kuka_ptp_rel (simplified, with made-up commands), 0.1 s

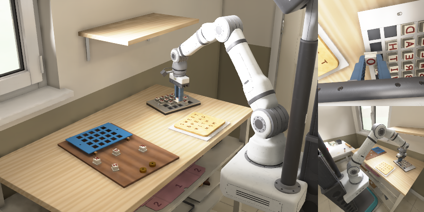R joints 22 36 90 0 54 -88, 603 -220 68, 0 0 -100, 91 -42 0, 22. Torso joints 405. Base. Camera -370 1370 834, 52 -76 -40, -82 -57 0

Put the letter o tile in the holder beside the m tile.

PTP_REL {A1 0.61, A2 0.58, A3 -0.80, A4 0.39, A5 0.55, A6 -1.74}
GRIP(0.0)
